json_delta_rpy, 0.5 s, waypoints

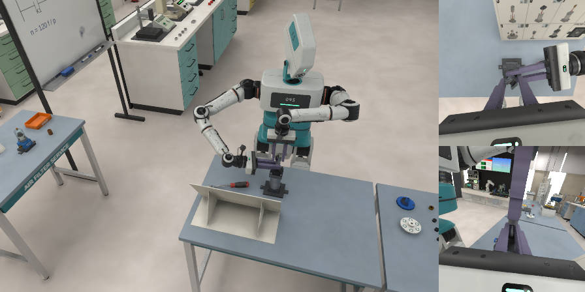R 430 -27 190, -16 98 -14, 99 16 0, 15. L 431 -30 241, 1 0 -100, 5 -100 0, 37. Base. Camera 1636 -54 1348, -74 -17 -65, -20 98 -3

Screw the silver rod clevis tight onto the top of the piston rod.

{"right": {"position": {"x": -0.2, "y": 0.0, "z": 0.0}, "grip": 0.00}, "left": {"position": {"x": -0.2, "y": -0.6, "z": 0.1}, "rotation": {"roll": 0.1, "pitch": 0.1, "yaw": 34.6}, "grip": 0.00}}
